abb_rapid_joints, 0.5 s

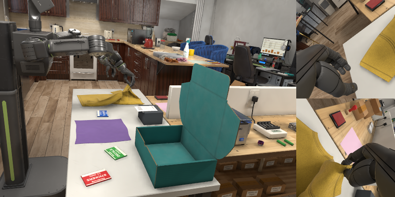R joints 101 11 -114 83 -117 72 -110, 605 -33 907, -1 -31 -95, 100 8 -3, 0, tips 10 48 98, 20 49 106, 1 50 106, -10 42 102, -24 44 92. L joints 106 59 -120 119 50 -63 84, 519 247 903, 1 0 -100, -98 -18 0, 26, tips 13 -20 105, 18 -58 105, 4 -59 105, -10 -59 102, -23 -61 92. Torso joints 672. Base. Camera 296 -1446 1302, 29 90 -31, 96 -27 9
T_ROB_R: MoveAbsJ [100.7,11.1,-114.1,82.8,-117.3,71.6,-109.6], vmax, fine, tool0;
T_ROB_R: g_MoveTo 0.0;
T_ROB_R: Set_thumb [10.0,48.1,97.6];
T_ROB_R: Set_index [19.9,49.3,105.7];
T_ROB_R: Set_middle [1.1,50.5,106.0];
T_ROB_R: Set_ring [-10.4,42.0,102.3];
T_ROB_R: Set_little [-23.7,44.4,92.2];
T_ROB_L: MoveAbsJ [106.5,59.4,-119.8,119.3,50.4,-62.6,83.8], vmax, fine, tool0;
T_ROB_L: g_MoveTo 26.1;
T_ROB_L: Set_thumb [12.6,-19.9,104.8];
T_ROB_L: Set_index [17.7,-58.3,105.4];
T_ROB_L: Set_middle [3.5,-58.9,105.0];
T_ROB_L: Set_ring [-10.3,-59.0,102.1];
T_ROB_L: Set_little [-23.3,-60.9,91.9];
Set_torso [671.8];
Set_base [0.0,0.0,0.0];

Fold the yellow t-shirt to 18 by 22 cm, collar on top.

T_ROB_R: MoveAbsJ [95.4,-2.5,-116.7,68.9,-116.1,72.3,-120.8], vmax, fine, tool0;
T_ROB_R: Set_thumb [18.2,70.0,80.7];
T_ROB_R: Set_index [15.9,24.7,93.6];
T_ROB_R: Set_middle [3.6,36.1,98.8];
T_ROB_R: Set_ring [-10.4,41.9,102.3];
T_ROB_R: Set_little [-23.6,44.4,92.2];
T_ROB_L: MoveAbsJ [106.5,59.4,-119.8,119.4,50.5,-62.7,83.8], vmax, fine, tool0;
T_ROB_L: g_MoveTo 26.0;
T_ROB_L: Set_thumb [12.5,-20.7,104.8];
T_ROB_L: Set_index [17.7,-59.1,105.5];
T_ROB_L: Set_middle [3.5,-58.8,105.0];
T_ROB_L: Set_ring [-10.3,-58.9,102.2];
T_ROB_L: Set_little [-23.2,-61.2,91.9];
